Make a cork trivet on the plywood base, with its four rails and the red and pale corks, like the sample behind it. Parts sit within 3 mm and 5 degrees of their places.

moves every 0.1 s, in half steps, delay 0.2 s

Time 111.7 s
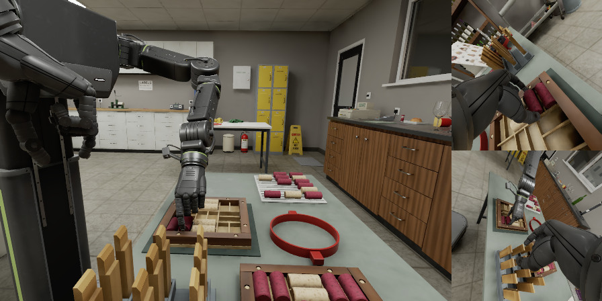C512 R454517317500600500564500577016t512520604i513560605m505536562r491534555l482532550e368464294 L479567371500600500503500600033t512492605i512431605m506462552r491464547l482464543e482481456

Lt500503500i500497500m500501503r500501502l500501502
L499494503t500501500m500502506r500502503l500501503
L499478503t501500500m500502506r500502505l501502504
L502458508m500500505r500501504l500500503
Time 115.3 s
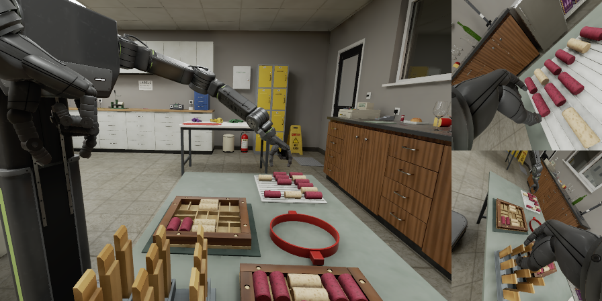C512 R455517317500600500564500577016t512520604i513560605m505536562r491534555l482532550e368464294 L555562473500600500400500502037t513495605i512427605m506463562r491466555l482467550e474481504

hold
hold
L497500499
L498500497
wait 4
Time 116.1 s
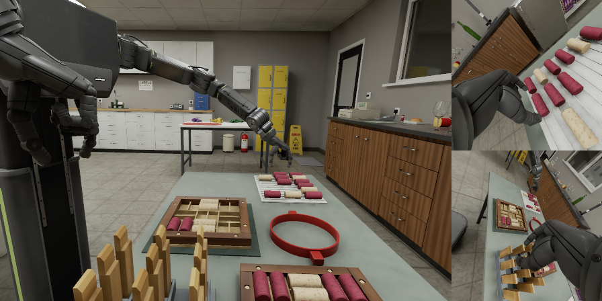C512 R455517317500600500564500577016t512520604i513560605m505536562r491534555l482532550e368464294 L556563473500600500400500502037t513495605i512427605m506463562r491466555l482467550e474481504

L498514501
L498528501
L498540501e507522475
L497538499t500498500i500502500e507520475
L497530499t500496500i500504500e504514479
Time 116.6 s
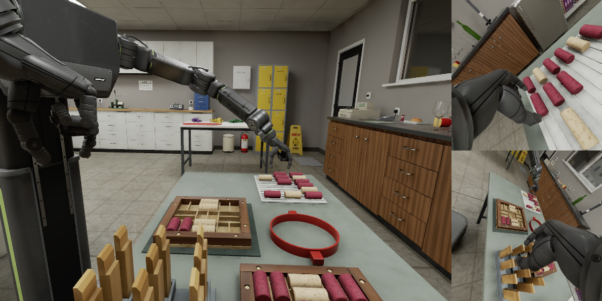C512 R454517317500600500564500577016t512520604i513560605m505536562r491534555l482532550e368464294 L556566473500600500400500502037t513495605i512427605m506463562r491466555l482467550e475483502

Li500504500
Lt500496500i500505500
L498498501t500496500i500504500
L498480501t500499500i500502500
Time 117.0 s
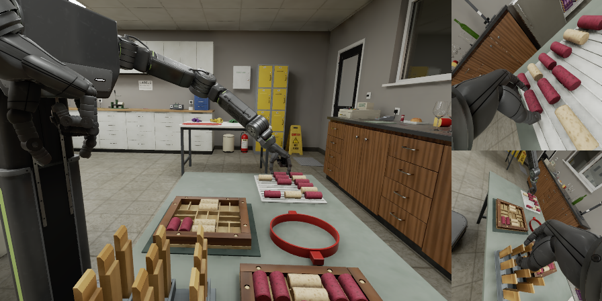C512 R455517317500600500564500577016t512520604i513560605m505536562r491534555l482532550e368464294 L556570473500600500400500502031t513491605i512431605m506463562r491466555l482467550e475485500

L495458498t500493499i501507499m500500499r500500499l500500499
L480432486499506498500t501487498i502513498m500500497r500500497l500500498
L462420469500516500500t501485498i502515498l501500498
L436432447500532500500t501483498i501516498m500500497r500500498l501500498
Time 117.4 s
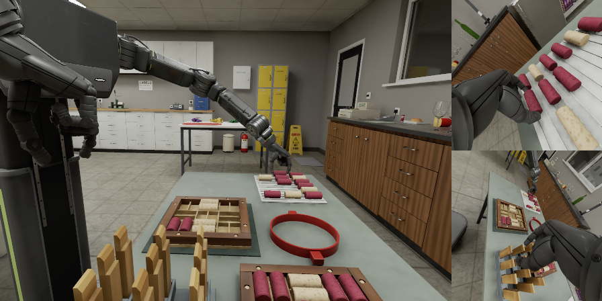C512 R455517317500600500564500577016t512520604i513560605m505536562r491534555l482532550e368464294 L555567472500600500400500502030t513490604i513433605m506463562r491466555l482467549e475482503

L417452430500546500500m500500497r500500498l501500498
L404474416500556500500r500500498e481476536
L399488410500558500500m500500497r500500498l500500498e488484523
L395496408498558501500e493490513
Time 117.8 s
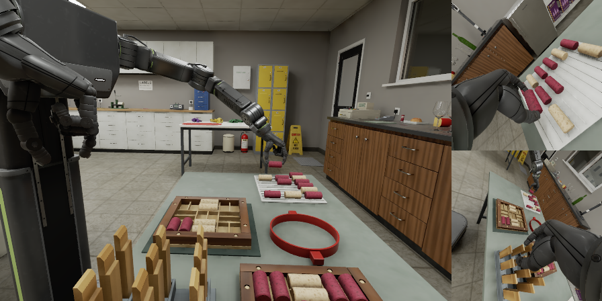C512 R454517317500600500564500577016t512520604i513560605m505536562r491534555l482532550e368464294 L544556462501600500403500524029t513490604i512433605m506463557r492466551l483467547e471476512

L392500407498558501500i502516497m500500498r500500498l500500498e497494506
L392500407498558501500m500500498r500499498l500499498
L392500407498558501500
L393500409499558503500
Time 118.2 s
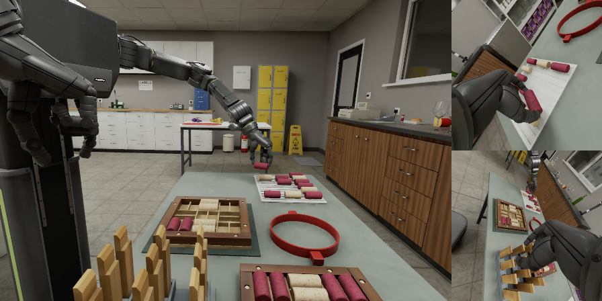C512 R455517317500600500564500577016t512520604i513560605m505536562r491534555l482532550e368464294 L529556449501600500414501550029t513490604i512433605m506463555r492466549l482467545e470475514

L392500407499558503500m500499499r500499499l500499499
L393500409500558500500
L393498409500558500500e526496460
L395498408500558500500
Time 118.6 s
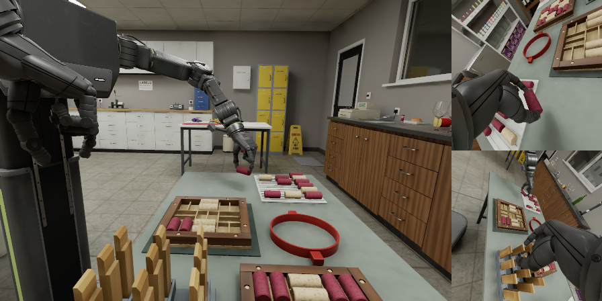C512 R454517317500600500564500577016t512520604i513560605m505536562r491534555l482532550e368464294 L512556434500600500434500575029t513490604i513434605m506462553r492465548l482466543e472475511

L395498408498558501500r500499499l500499500
L393500409498556501500
L396500409498556501500
L398502413500560500500
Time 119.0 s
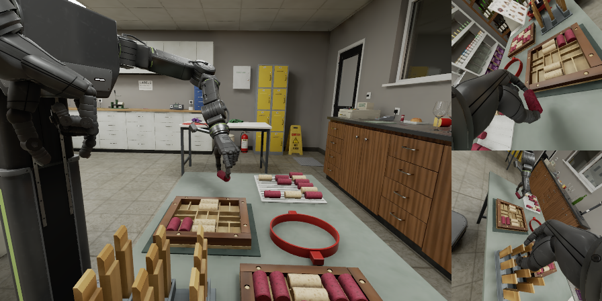C512 R454517317500600500564500577016t512520604i513560605m505536562r491534555l482532550e368464294 L495556419501600500461500592029t513490604i513434605m506462553r492464547l482465543e476475503

L404508419501560502500e538480405
L420518432501546502500e529494413
L439526449498528501500e516510436
L463526471498514501500e505522460
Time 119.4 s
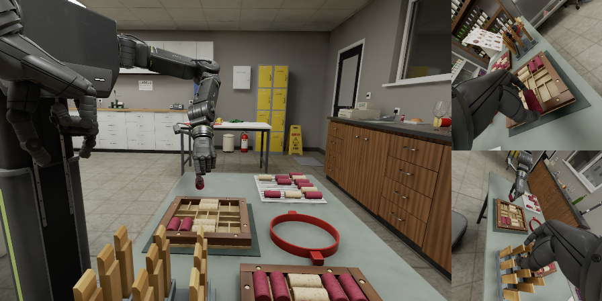C512 R454517317500600500564500577016t512520604i513560605m505536562r491534555l482532550e368464294 L477557403500600500497500600029t513490604i513434605m506462553r492464547l481465543e482474489

L479522487
hold
L498506501
hold
